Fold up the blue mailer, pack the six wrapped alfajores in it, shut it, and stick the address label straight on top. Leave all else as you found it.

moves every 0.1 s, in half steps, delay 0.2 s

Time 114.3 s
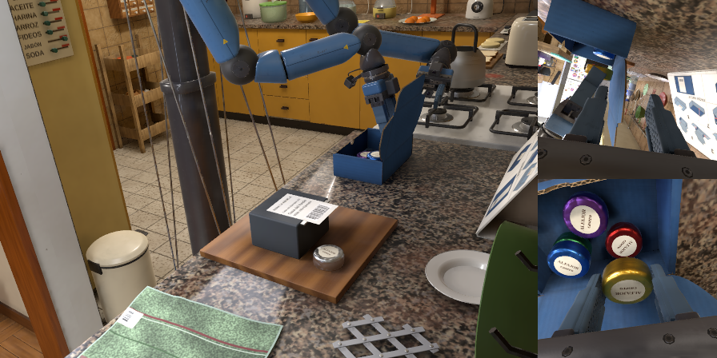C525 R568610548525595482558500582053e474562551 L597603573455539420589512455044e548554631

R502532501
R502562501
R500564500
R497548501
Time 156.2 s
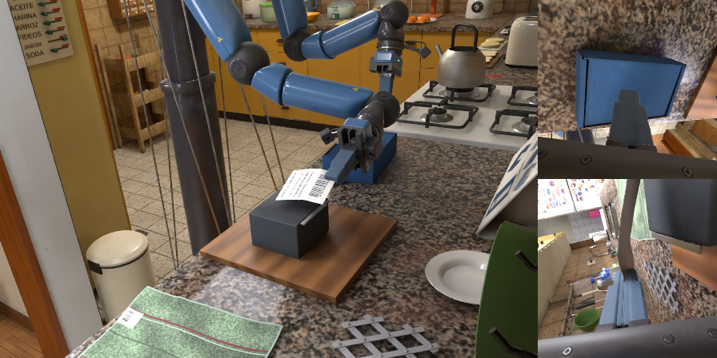C525 R517595447445528421516596523000e481556528 L564597555483591463454460421000e515566625

R512476529486448475500
R517478542484438483500
R524484555484428492500
R527488561485424499500
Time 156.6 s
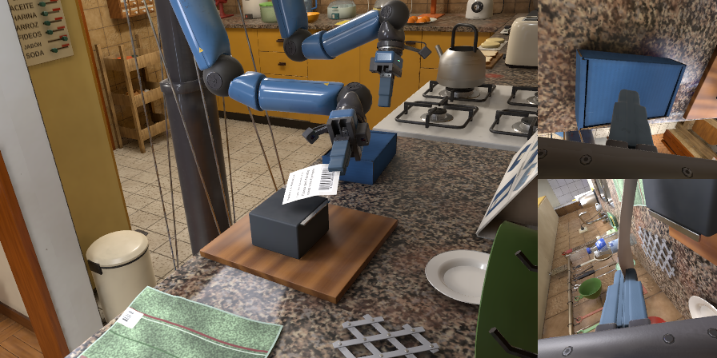C525 R520591451476527407524595521000e462565538 L564597555483591463454459421000e515566625

R526490565487428503500
R524494568488432505500
R523498570487434507500
R520500571487438507500
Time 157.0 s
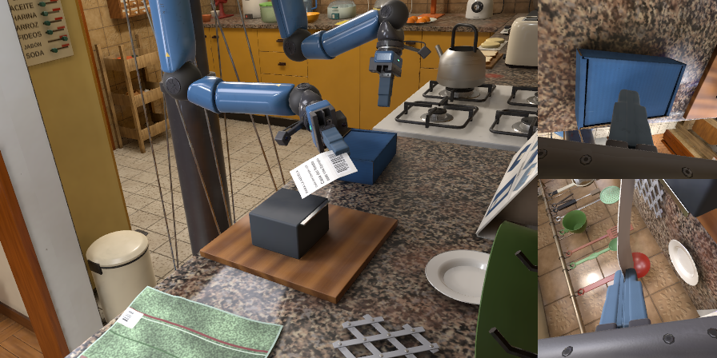C525 R526588464529518406514596522000e435568550 L564597555483591463454459421000e515566625

R517500572487440507500
R517502573488442505500
R517504573488444505500
R517504573490444506500
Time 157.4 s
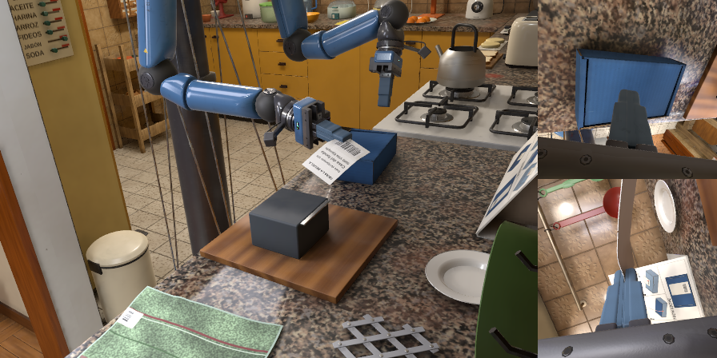C525 R530588480568512427500599517000e420565558 L564597555483591463454460421000e515566625

R516506575491446504500
R513510576492446503500
R511508575490444502500
R509510574490444502500
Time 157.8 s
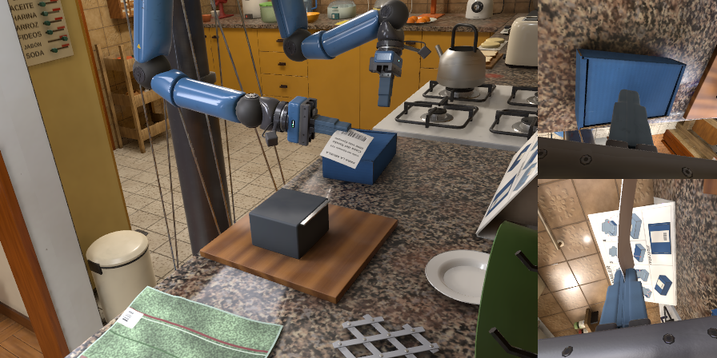C525 R533589494589511455491599508000e416563565 L564597555483591463454460421000e515566625

R508512576491442500500
R506512577492438498500
R506514577494434499500
R504514576494430499500
